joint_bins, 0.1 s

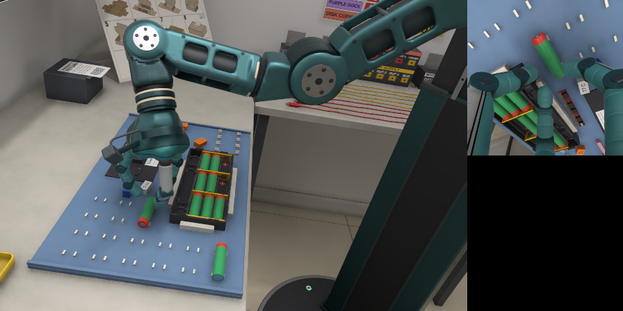R joints 37 43 56 39 -112 77, 511 -245 879, 0 0 -100, -22 -98 0, 28, tips 0 -18 153, 27 15 152, -15 9 153. Torso joints 699. Base. Camera 769 194 1296, -59 -60 -54, -77 62 14

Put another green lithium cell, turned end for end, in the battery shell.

128 128 128 128 128 128 53 128 128 128 128 128 128 128 128 128 128 128 128 128
